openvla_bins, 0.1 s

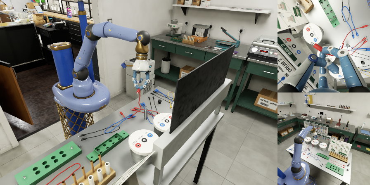R 3 -25 918, -7 96 27, 28 -24 93, 12, tips 0 28 100, 7 -1 142, -7 0 142. Base. Camera 794, 2 -86 -51

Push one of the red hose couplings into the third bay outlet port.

136 124 114 121 111 121 25 128 128 128 128 128 128 128 128 128 128 128 128
